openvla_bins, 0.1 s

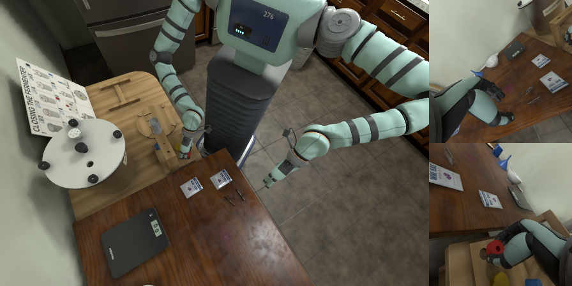R -128 51 912, -7 44 89, -41 80 -43, 25, tips 13 19 105, 18 56 105, 3 56 106. L 197 121 678, -7 43 90, 70 -62 35, 32, tips 13 -17 104, 17 -61 105, 3 -62 105. Base. Camera 868, 7 -44 -90

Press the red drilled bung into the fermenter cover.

131 118 112 128 128 128 32 128 128 128 128 128 128 128 128 128 128 128 128 128 128 128 104 128 128 128 128 128 128 128 128 128 128 128 128
